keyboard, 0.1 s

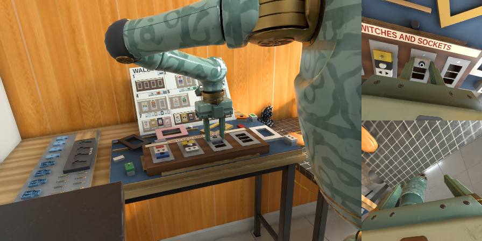R 693 294 825, 0 100 0, 99 0 -12, 110. L 83 340 756, 0 100 1, 98 0 22, 38. Base. Camera 408, -3 34 94, 100 8 0

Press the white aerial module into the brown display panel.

L> x11
